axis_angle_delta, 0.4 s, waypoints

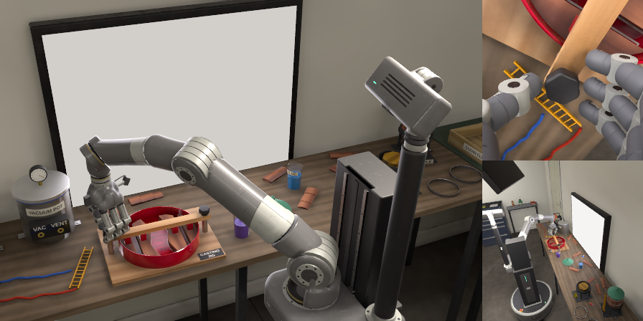R 490 -531 118, 0 0 -100, -40 92 0, 43, tips 0 -34 176, 30 31 178, 0 33 178, -30 30 178. Base. Camera 677 948 1226, -34 -79 -51, -92 40 1

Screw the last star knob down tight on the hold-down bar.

position: -0.1 0.0 0.1; rotation: 0.00 0.00 1.00 48.6; gripper: 4.4; thumb: 0.0 0.0 0.0; index: 0.0 0.0 0.0; middle: 0.0 0.0 0.0; ring: 0.0 0.0 0.0
base: 0.0 0.0 0.0
